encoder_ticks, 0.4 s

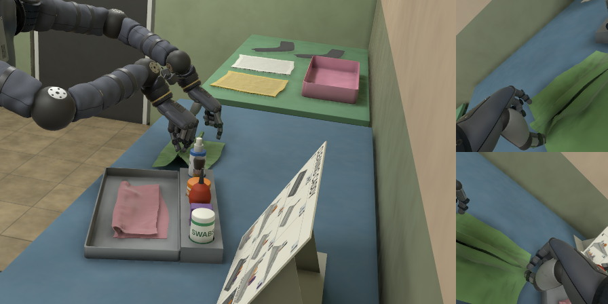R joints 69 2 -77 77 31 -86 76, 602 84 63, 0 3 -100, 100 -8 0, 0, tips 15 36 124, 17 51 124, 7 44 63, -10 43 56, -22 42 51. L joints 72 57 -85 92 57 -49 42, 618 301 34, -1 -3 -100, -100 8 0, 45, tips 15 -6 125, 15 -90 125, 6 -44 73, -10 -41 63, -21 -39 59. Torso joints 663. Base. Camera 942 -1391 669, -13 92 -37, 98 18 9
2834,2067,1171,2923,2404,1075,2910,0,15,36,124,17,51,124,7,44,63,-10,43,56,-22,42,51,2865,2698,1083,3100,2698,1486,2524,45,15,-6,125,15,-90,125,6,-44,73,-10,-41,63,-21,-39,59,663,0,0,2048

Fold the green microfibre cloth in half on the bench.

2834,2067,1171,2923,2404,1075,2910,0,16,46,121,18,43,121,7,45,63,-11,43,56,-22,41,51,2866,2698,1083,3100,2698,1485,2524,49,15,-3,125,15,-91,125,6,-43,75,-10,-40,66,-21,-40,59,663,0,0,2048
